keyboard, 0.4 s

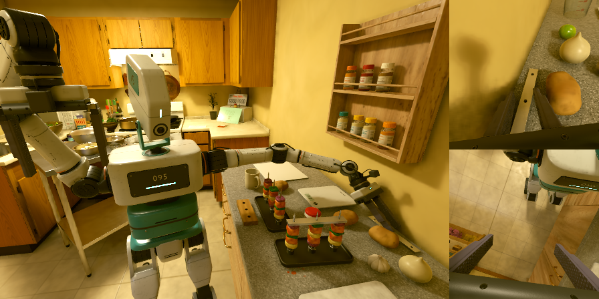R -346 173 410, 0 100 0, 94 0 35, 128. L 624 547 626, 39 64 -66, -86 0 -50, 38. Base. Camera 1487, -1 33 94, 100 2 0

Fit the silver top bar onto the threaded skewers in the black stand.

L> a3 f10 s1 x4
